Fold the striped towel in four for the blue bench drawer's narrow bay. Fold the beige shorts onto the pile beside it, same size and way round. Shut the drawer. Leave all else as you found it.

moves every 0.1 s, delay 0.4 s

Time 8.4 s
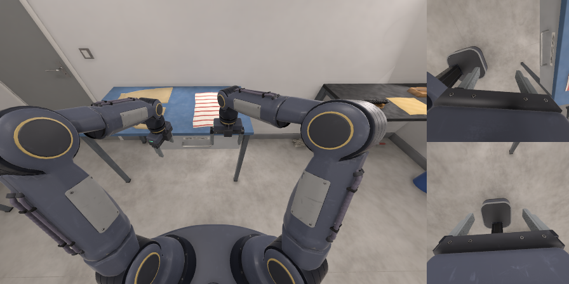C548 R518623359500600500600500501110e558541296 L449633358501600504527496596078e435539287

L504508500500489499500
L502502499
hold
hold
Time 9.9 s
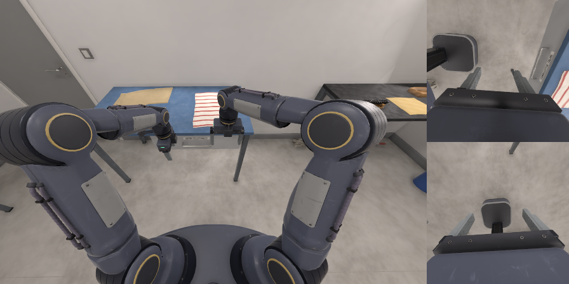C548 R518623359500600500600500501110e558541296 L452640359500600505499495600075e439540291

L508533525512500500500
L508532524512500500497
L509532524512500500500
L507530524511500500497
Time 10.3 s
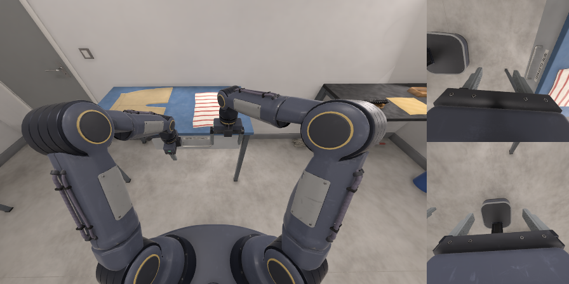C548 R518623359500600500600500501110e558541296 L456655370500598520499480598066e443544300

L507529524511500500500
L506528523512500500497
L507527523512500500500
L507526523512500500497
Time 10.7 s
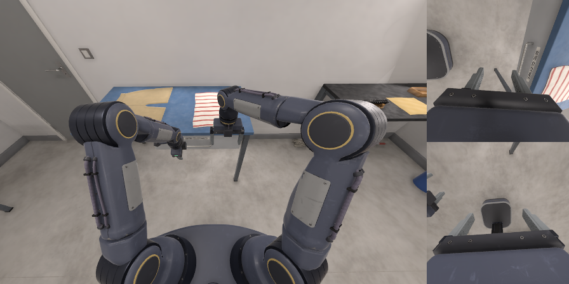C548 R518623359500600500600500501110e558541296 L459667379500594533499467594060e450551310

L506525523511500500500
L505524523511500500496
L504523522512500500500
L504521522512500501500
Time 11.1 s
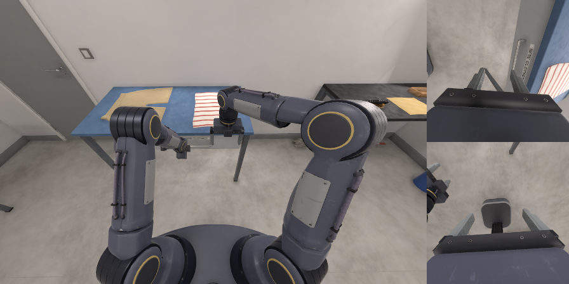C548 R518623359500600500600500501110e558541295 L461679389499588548499452588054e460561319

L504521522512500501500e529535512
L504520522511500500494e527538511
L503518521511500500500e523538509
L503517521511500500497e520539508
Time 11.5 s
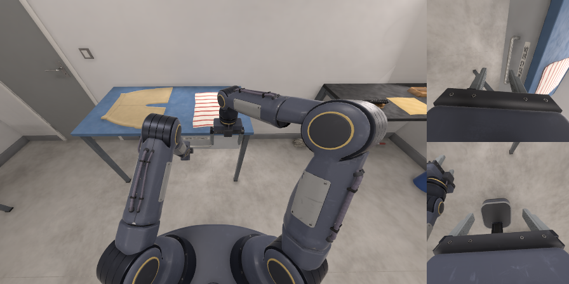C548 R518623359500600500600500501110e558541295 L463689399499579561499439579050e470574325

L503516520512500500500e518538506
L502515520512500500497e514538505
L501514519511500501500e512539504
L501514519510500500500e511539502
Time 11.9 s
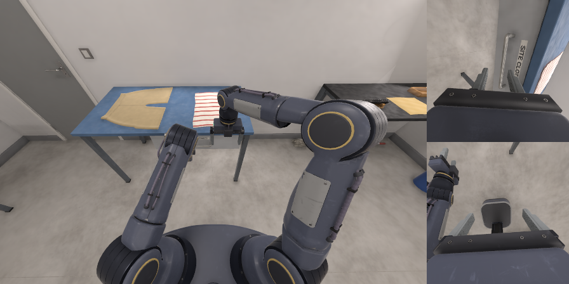C548 R518623359500600500600500501110e558541295 L464697408499569573499427569041e480589329

L501512518507500500500e504531502
L500513517
L500512517
L500512517
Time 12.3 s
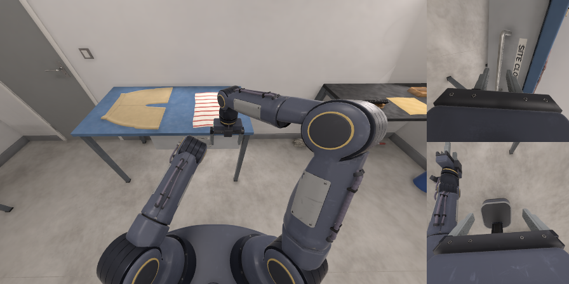C548 R518623359500600500600500501110e558541295 L465704417499557582499418557038e485604331

L500510516
L499509516
L499508516
L498508514
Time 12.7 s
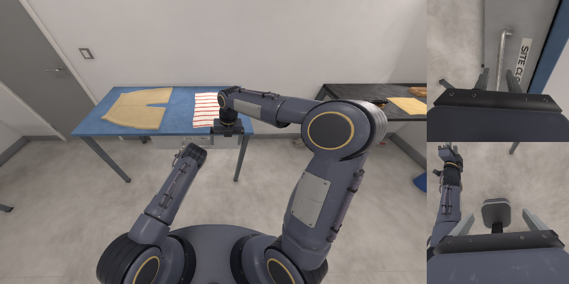C548 R518623359500600500600500501110e558541295 L465709425499554584499416554038e483614332

L499504508
L500500502
hold
hold
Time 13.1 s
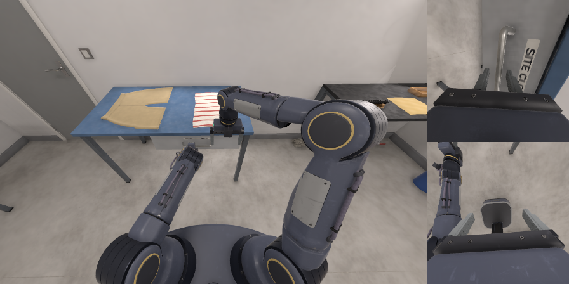C548 R518623359500600500600500501110e558541295 L465713432499554584499416554038e479621333

L500499499500500500462
hold
hold
hold
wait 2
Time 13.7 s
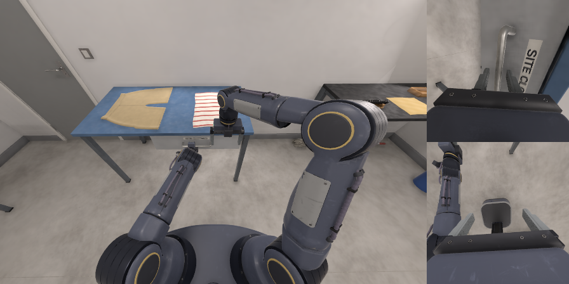C548 R518623359500600500600500501110e558541295 L465714432499555584499416555038e478622334

hold
hold
L500500497
L500500494
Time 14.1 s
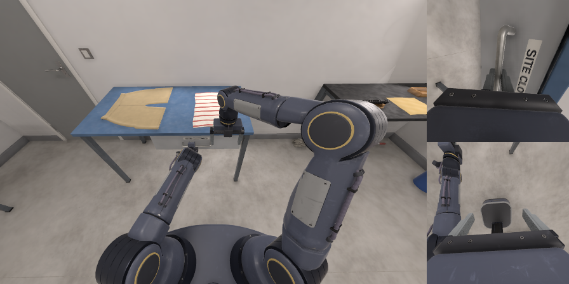C548 R518623359500600500600500501110e558541295 L465714433499554584499416554014e478622334

L500500491
L500500489
L500500487e507497498
L500500484e509495497
L500500479e509492497
L500500475e512493496
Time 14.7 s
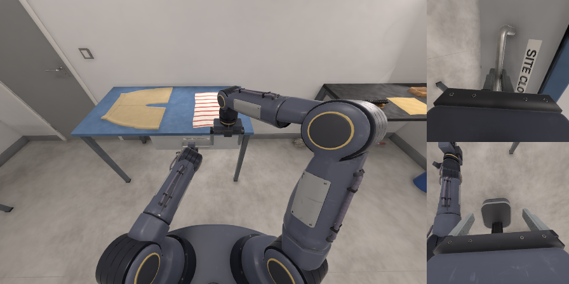C548 R518623359500600500600500501110e558541295 L465714430499554584499416554014e479620333

L500500471e512492496
L500500469e511491496
L500500466e513492495
L500500463
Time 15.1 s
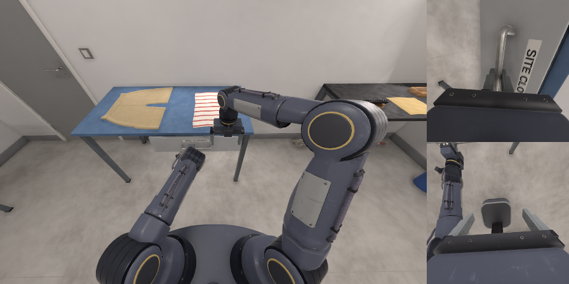C548 R518623359500600500600500501110e558541295 L465713423499554584499416554014e484617332

L500500462
Re499502502 L500500461e513494493
L500500460e513496493
L500500461e512497493
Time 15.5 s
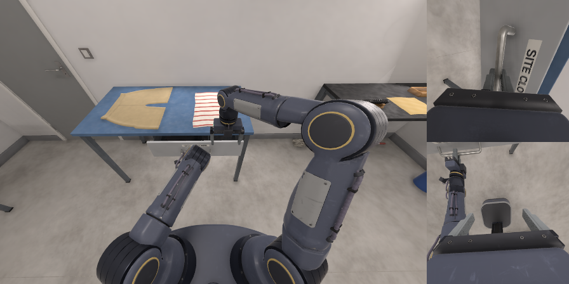C548 R518623359500600500600500501110e558541295 L465714410499554584499416554014e489613329

L500500461e512499493
L500500463e512500493
L500500465e510501494
L500500467e510500494
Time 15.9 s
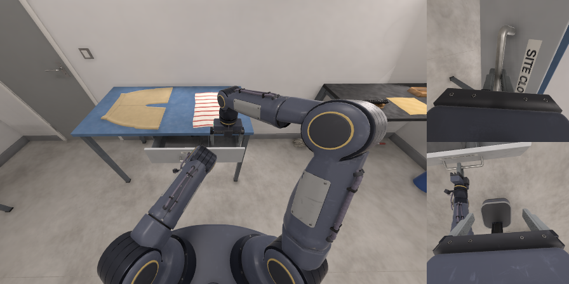C548 R518623359500600500600500501110e558541295 L465713394499554584499416554014e495611326

L500500470
L500500473
L500500478
L500500482
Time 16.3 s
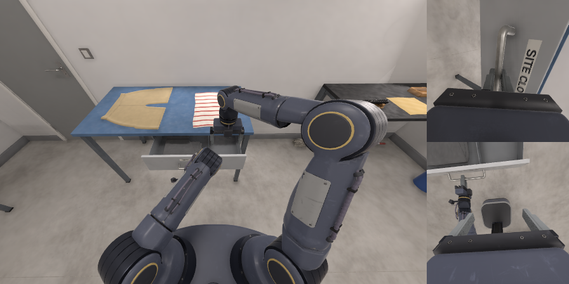C548 R518623359500600500600500501110e558541295 L466714380499554584499416554014e499611324

L500500486e506502496
L500500489
L500500491
L500500493
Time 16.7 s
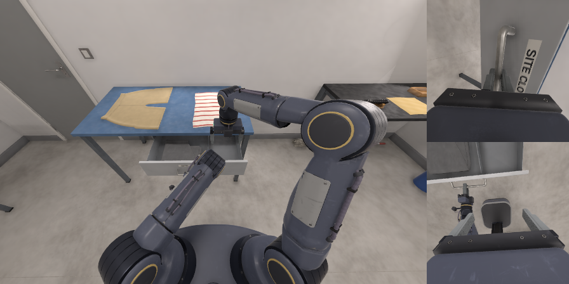C548 R518623359500600500600500501110e558541295 L466714370499554584499416554014e501612323

L500500495
hold
hold
hold
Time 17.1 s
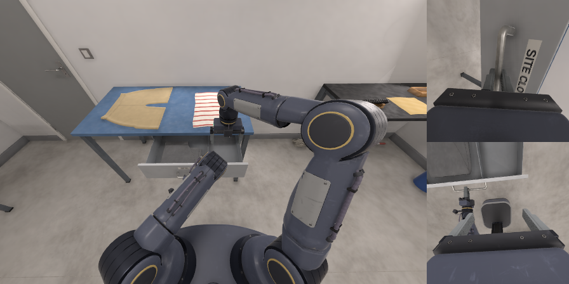C548 R518623359500600500600500501110e558541295 L466713366499554584499416554014e503613322

hold
L500500498499500500514
L500500498499500500513
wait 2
L500499500500500500513
hold
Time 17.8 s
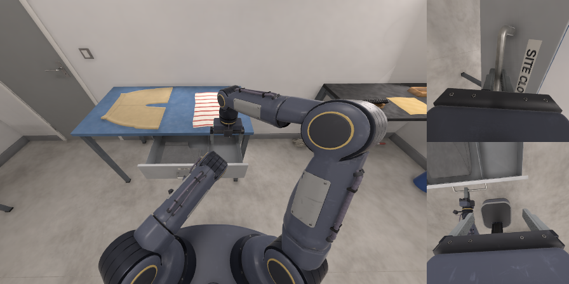C548 R518623359500600500600500501110e558541295 L466714365499554584499416554019e503613322

L500499500
hold
hold
hold
L500499499
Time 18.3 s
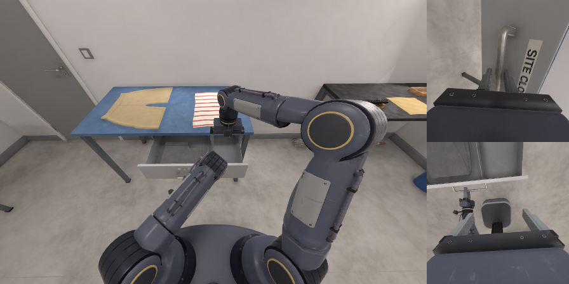C548 R518623359500600500600500501110e558541296 L466714365499555584499416555028e503613322

L500497495
L500494490
L500490483
L500487479
L500486479e507494494
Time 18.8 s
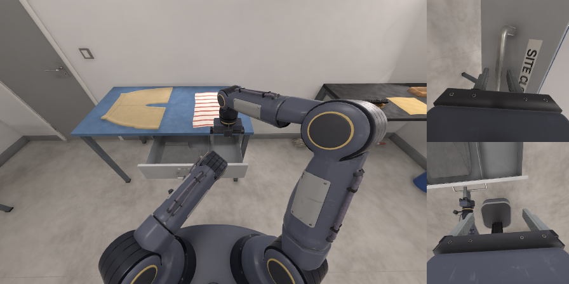C548 R518623359500600500600500501110e558541296 L466713365499555584499416555040e503612322

L499487483499500500500e507492494
L499491487493500500500
L498494489487500500500
L498495490484500500500
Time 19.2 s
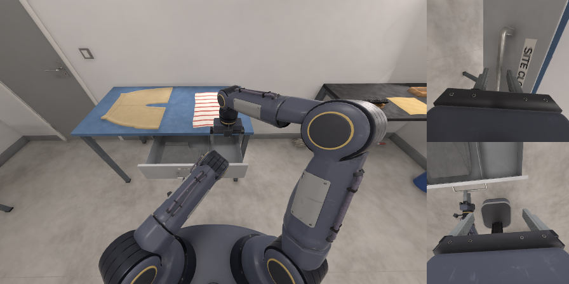C548 R518623359500600500600500501110e558541296 L466709358499555584499416555040e505609320

L498495490482500500500
L498495490482500500500e482460500
L498494490482500500500e479461499
L498494490482500499500e474462500
